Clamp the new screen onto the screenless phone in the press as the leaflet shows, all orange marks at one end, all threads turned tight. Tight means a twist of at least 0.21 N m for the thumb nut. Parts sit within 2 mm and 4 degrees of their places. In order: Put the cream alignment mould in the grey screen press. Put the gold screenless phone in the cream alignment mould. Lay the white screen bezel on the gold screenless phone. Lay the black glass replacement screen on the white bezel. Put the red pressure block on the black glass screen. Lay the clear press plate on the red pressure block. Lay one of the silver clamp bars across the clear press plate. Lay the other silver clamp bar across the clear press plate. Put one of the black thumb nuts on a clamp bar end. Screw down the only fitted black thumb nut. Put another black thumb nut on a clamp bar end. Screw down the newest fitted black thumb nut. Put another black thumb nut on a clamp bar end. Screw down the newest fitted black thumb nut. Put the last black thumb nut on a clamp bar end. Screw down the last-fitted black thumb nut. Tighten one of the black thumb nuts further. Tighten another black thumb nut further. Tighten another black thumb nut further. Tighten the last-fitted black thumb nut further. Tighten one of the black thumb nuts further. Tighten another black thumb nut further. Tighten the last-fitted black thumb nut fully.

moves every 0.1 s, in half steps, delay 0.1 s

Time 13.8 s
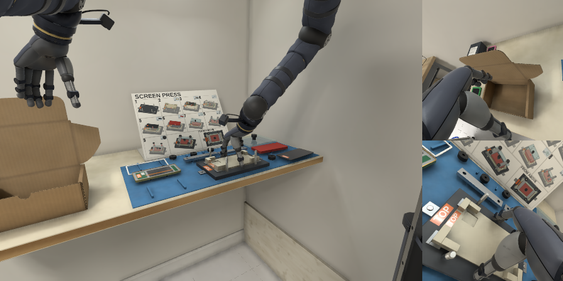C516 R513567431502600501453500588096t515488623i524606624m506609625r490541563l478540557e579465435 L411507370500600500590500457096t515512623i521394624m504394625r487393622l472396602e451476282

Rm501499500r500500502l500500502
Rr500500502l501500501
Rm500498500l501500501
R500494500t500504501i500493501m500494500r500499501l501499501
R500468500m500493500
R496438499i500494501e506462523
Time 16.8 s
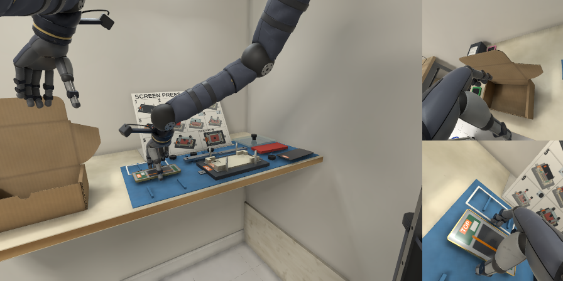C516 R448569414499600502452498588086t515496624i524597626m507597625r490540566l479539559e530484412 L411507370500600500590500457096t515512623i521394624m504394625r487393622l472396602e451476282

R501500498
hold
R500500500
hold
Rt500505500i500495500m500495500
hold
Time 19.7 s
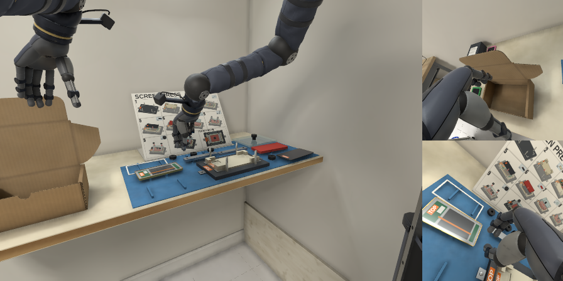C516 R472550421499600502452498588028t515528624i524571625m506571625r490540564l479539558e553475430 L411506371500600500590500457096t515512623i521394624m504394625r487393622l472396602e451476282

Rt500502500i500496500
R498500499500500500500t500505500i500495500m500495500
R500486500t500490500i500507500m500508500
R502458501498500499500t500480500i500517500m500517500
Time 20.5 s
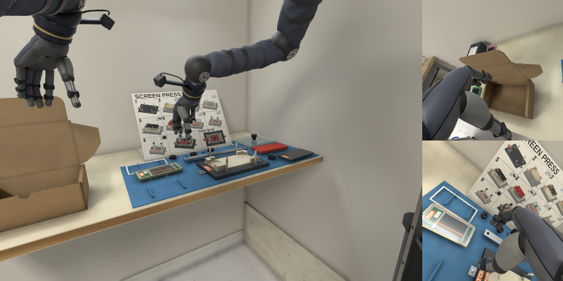C516 R471536420500600500452500588082t515499625i524596626m507595626r490541566l479539559e555471434 L411507370500600500590500457096t515512623i521394624m504394625r487393622l472396602e451476282

hold
hold
hold
hold
R481518497500498500500
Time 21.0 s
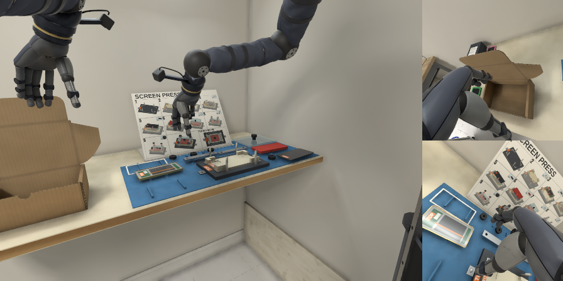C516 R471535421500600500452500588086t515496625i524597626m507597625r490541566l479539559e555471434 L411507370500600500590500457096t515512623i521394624m504394625r487393622l472396602e451476282

R460538495e464518483
R444552493502496501500e450524474
R434558494e444528465
R434564491502496501500e442528458
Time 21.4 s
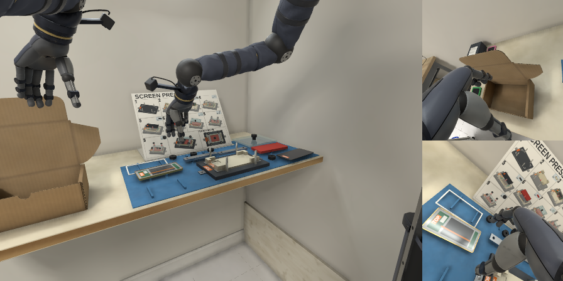C516 R462544419500600500450500587086t515496625i524597626m507597625r490541566l479539559e545476428 L411507370500600500590500457096t515512623i521394624m504394625r487393622l472396602e451476282

R438564492502496501500
R453560495502496501500
R469552496
R485530497
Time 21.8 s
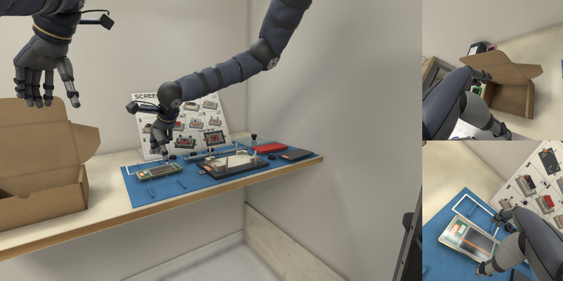C516 R450558418500600501448499585086t515496625i524597626m507597625r490541566l479539559e534481419 L411507370500600500590500457096t515512623i521394624m504394625r487393622l472396602e451476282

R496508499
R500500500
hold
R500504500
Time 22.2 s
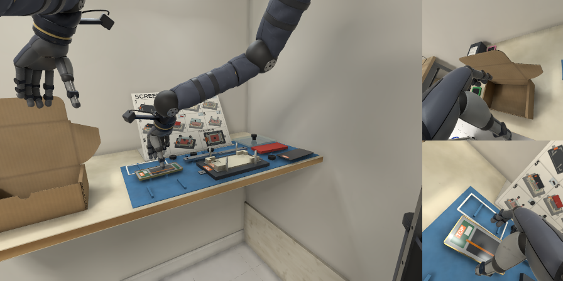C516 R449560418500600501448499585086t515496625i524597626m507597625r490541566l479539559e534481419 L411507370500600500590500457096t515512623i521394624m504394625r487393622l472396602e451476282

R500522500
R500540500502500501500
R500542500
R501532498
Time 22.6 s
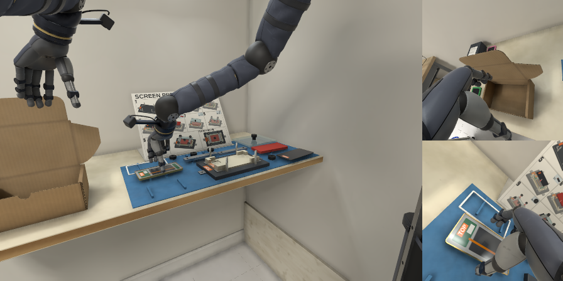C516 R449566418499600502448498585086t515496625i524597626m507597625r490541566l479539559e532483415 L411507370500600500590500457096t515512623i521394624m504394625r487393622l472396602e451476282

R503516499
hold
R500500500
hold
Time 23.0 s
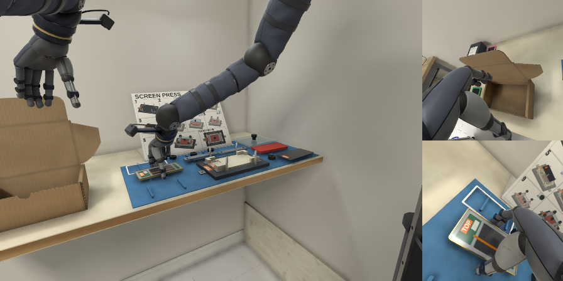C516 R449569418499600502448498585086t515496625i524597626m507597625r490541566l479539559e532484414 L411507370500600500590500457096t515512623i521394624m504394625r487393622l472396602e451476282

Rt500503500i500496500m500496500
Rt500504500m500495500
Rt500504500i500496500
Rt500504500i500496500m500495500
Rt500504500i500496500m500495500
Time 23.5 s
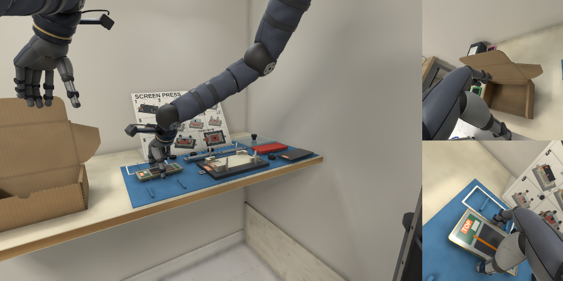C516 R449569418499600502448498585076t515501625i524592626m507591625r490541566l479539559e532484414 L411507370500600500590500457096t515512623i521394624m504394625r487393622l472396602e451476282

Rt500504500i500496500m500495500
R500500500t500503500i500496500m499500500
Rt500504500i500496500
Rt500502500i500499500m500498500
Rt500510500i500496500m500494499r500500498l500500498
Rt500517500i499492500m500490499r500500497
Rt501519499i499491500l501500497
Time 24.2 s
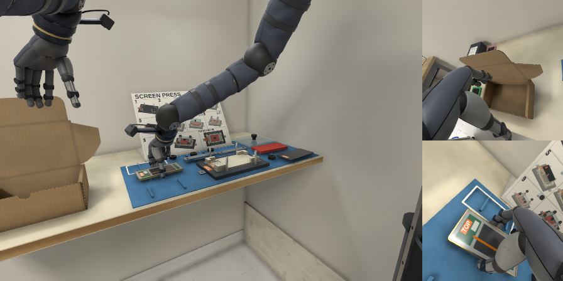C516 R449569418499600502448498585068t515505625i524588625m506588625r490541565l479539558e532484414 L411507370500600500590500457096t515512623i521394624m504394625r487393622l472396602e451476282

Rt501520499i499489500m500489499r500500497
Rr500500497l501500498
Rt501519499l500500498
Rr500500497l500500498
hold
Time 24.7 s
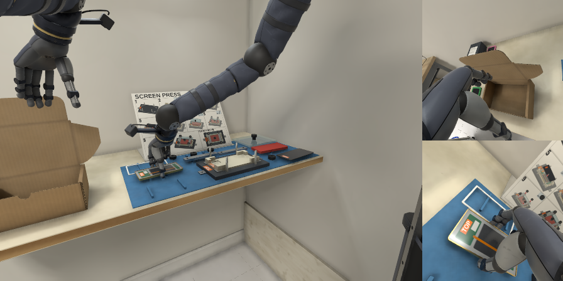C516 R449569418499600502448498585067t515506625i524587625m506587625r490540560l479539555e532484414 L411507370500600500590500457096t515512623i521394624m504394625r487393622l472396602e451476282

R500494500r500501497l500501498
R502468501e507488522
R506440502e517480538
R525422505i500490500r500501498l500501498
